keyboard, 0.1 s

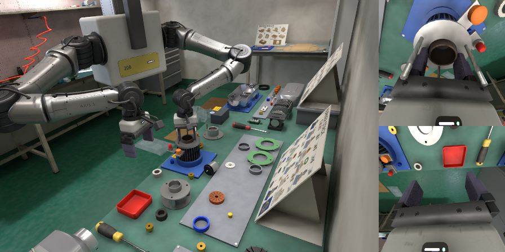R -197 403 686, 0 100 0, -39 0 -92, 94. L -53 518 927, 0 100 0, -100 0 1, 57. Base. Camera 637, -4 45 89, 100 8 0

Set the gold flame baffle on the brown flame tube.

L> d1 r14 w1 q1
